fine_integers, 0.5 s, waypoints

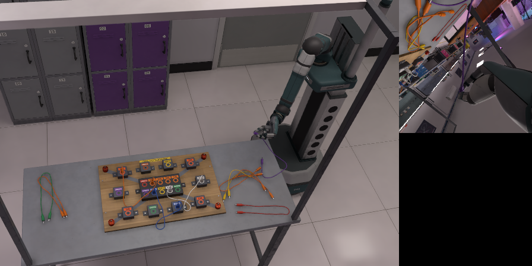R 579 462 230, 98 13 12, -13 99 -1, 0, tips 13 36 124, 16 57 125, 6 45 63. Base. Camera 1335 1668 1846, -22 -60 -77, -97 24 10
57914,46199,23007,-978,14508,996,40,1301,3580,12413,1645,5749,12475,633,4490,6280,0,0,0

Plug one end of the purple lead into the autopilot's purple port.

57646,46339,30620,-472,10765,570,0,1397,4078,12321,1632,5364,12384,633,4488,6374,1,0,0
